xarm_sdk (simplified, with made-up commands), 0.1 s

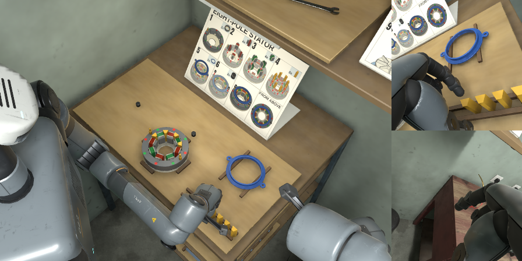R 554 -243 495, 0 0 -100, 100 0 0, 71, tips 17 -13 122, 29 105 124, 6 44 75, -13 40 67. L 426 63 97, -1 -1 -100, -65 -76 1, 22, tips 17 -20 124, 26 -72 125, 6 -44 75, -13 -40 67. Base. Camera 241 -393 1200, 17 55 -82, 95 -31 -1
right.set_servo_cartesian([554.4, -242.8, 494.6, -180.0, 0.0, 90.0])
right.set_gripper_position(628)
right.move_thumb(16.8, -13.0, 121.8)
right.move_index(29.0, 104.9, 123.5)
right.move_middle(5.6, 44.1, 75.4)
right.move_ring(-13.1, 39.8, 67.3)
left.set_servo_cartesian([426.1, 63.0, 96.6, 179.4, -0.1, -40.6])
left.set_gripper_position(192)
left.move_thumb(16.7, -19.9, 123.8)
left.move_index(25.8, -72.1, 125.1)
left.move_middle(5.6, -44.0, 74.8)
left.move_ring(-13.1, -40.5, 66.6)
base.move(0.0, 0.0, 0.0)

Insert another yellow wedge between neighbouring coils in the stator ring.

right.set_servo_cartesian([554.6, -243.1, 494.5, -180.0, 0.0, 90.0])
right.move_thumb(16.8, -12.7, 121.9)
right.move_index(29.1, 104.9, 123.5)
right.move_middle(5.6, 44.1, 75.3)
right.move_ring(-13.1, 39.7, 67.6)
left.set_servo_cartesian([446.2, 56.4, 87.5, 179.4, -0.2, -41.1])
left.set_gripper_position(122)
left.move_thumb(16.7, -25.9, 123.8)
left.move_index(24.8, -66.1, 125.1)
left.move_middle(5.6, -43.9, 74.2)
left.move_ring(-13.3, -40.5, 66.7)
